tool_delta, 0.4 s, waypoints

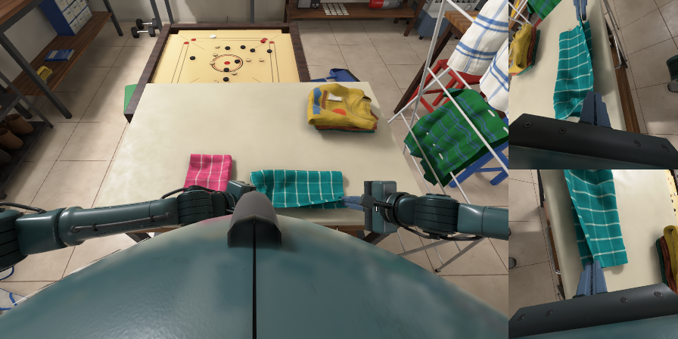R 241 543 279, -39 76 51, -1 -56 83, 2. L 20 538 262, 62 70 36, -26 62 -74, 2. Base. Head 0 55. Camera 1352, 0 82 57, 100 0 0

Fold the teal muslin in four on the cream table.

R498510499501500500498 L495489498500499500498 B500500500 E497497
